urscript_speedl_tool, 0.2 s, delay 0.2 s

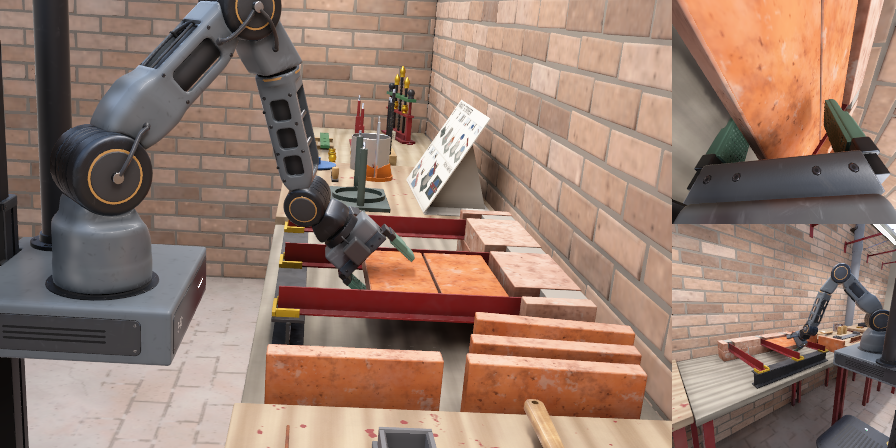R 113 438 1298, 76 65 2, 65 -76 2, 90. Base. Camera 1298, 2 26 96, 100 -6 0

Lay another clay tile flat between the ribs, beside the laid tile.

speedl(in_tool([0.002, 0.001, -0.009, 0.00, 0.00, 0.00]), a=5)
rq_move(11)
set_base([0.000, 0.000, 0.00])
